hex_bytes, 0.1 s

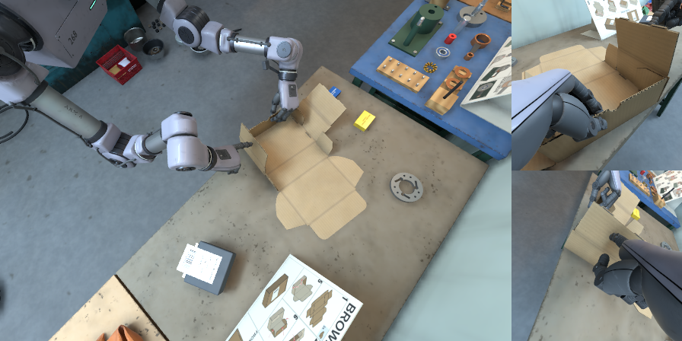R -132 689 274, -13 99 -8, 84 15 52, 0, tips 32 83 87, 31 150 87, 5 40 64, -11 38 59, -27 36 54. L 29 741 488, -44 88 -18, -41 -1 91, 0, tips 17 -40 124, 21 -53 124, 5 -50 125, -12 -43 56, -28 -40 50. Base. Camera 802, -5 93 35, 100 5 0

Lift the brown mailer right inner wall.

800800800800800800FFF8008008008017C983D800800800800800800800800800800800800800800800FFF800800800800800800800800800800800800800800800800800800
